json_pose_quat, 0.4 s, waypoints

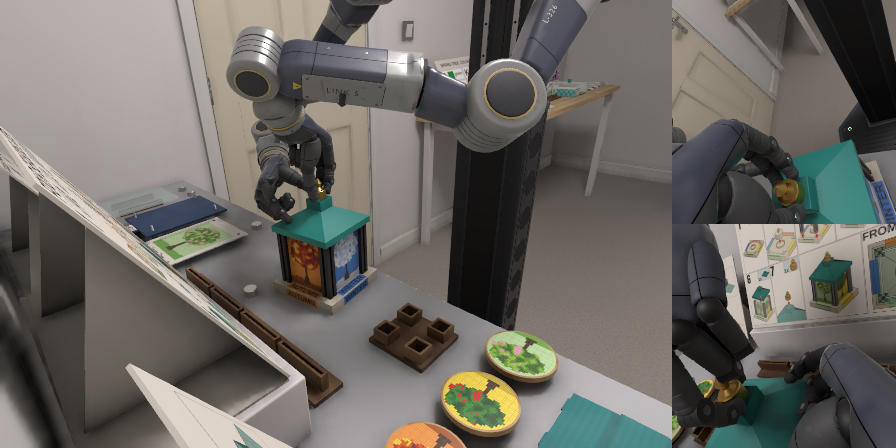R 385 -125 927, -10 88 -47, 99 11 0, 55, tips 18 -1 124, 16 94 125, 7 44 73, -10 41 65, -22 39 58. L 380 -90 968, 0 0 -100, 92 39 0, 20, tips 15 -28 125, 24 -63 126, 5 -63 125, -10 -43 56, -22 -42 51. Base. Camera 814 391 1204, -63 -65 -42, -69 72 -6
{"right": {"position": [0.385, -0.125, 0.927], "rotation": [0.385, -0.572, -0.637, -0.345], "gripper": 0.055, "thumb": [0.018, -0.001, 0.124], "index": [0.016, 0.094, 0.125], "middle": [0.007, 0.044, 0.073], "ring": [-0.010, 0.041, 0.065], "little": [-0.022, 0.039, 0.058]}, "left": {"position": [0.380, -0.090, 0.968], "rotation": [0.002, -0.551, -0.835, 0.001], "gripper": 0.020, "thumb": [0.015, -0.028, 0.125], "index": [0.024, -0.063, 0.126], "middle": [0.005, -0.063, 0.125], "ring": [-0.010, -0.043, 0.056], "little": [-0.022, -0.042, 0.051]}, "base": [0.000, 0.000, 0.000]}

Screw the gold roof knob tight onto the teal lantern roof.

{"right": {"position": [0.384, -0.126, 0.925], "rotation": [0.384, -0.573, -0.637, -0.343], "gripper": 0.053, "thumb": [0.015, 0.000, 0.124], "index": [0.015, 0.093, 0.125], "little": [-0.021, 0.039, 0.057]}, "left": {"position": [0.381, -0.090, 0.968], "rotation": [0.002, -0.269, -0.963, -0.002], "gripper": 0.036, "thumb": [0.015, -0.021, 0.125], "index": [0.024, -0.072, 0.126], "middle": [0.006, -0.073, 0.125], "ring": [-0.010, -0.041, 0.062], "little": [-0.021, -0.040, 0.056]}}
